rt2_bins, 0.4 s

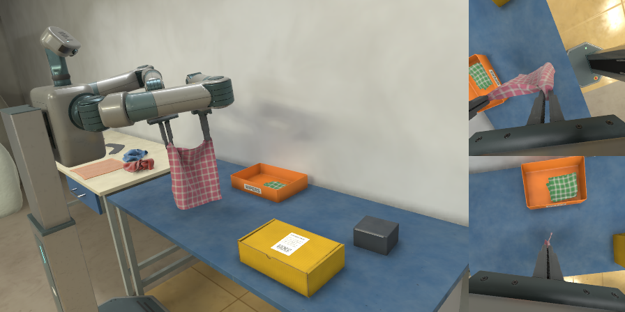R 558 -196 338, 8 0 -100, -26 -97 -2, 3. L 387 -148 337, 8 0 -100, -96 26 -8, 10. Base. Camera -361 -1502 751, 60 74 -31, 75 -66 -11

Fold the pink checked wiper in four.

0 136 151 92 129 131 128 252 133 151 93 129 130 128 245 128 128 128
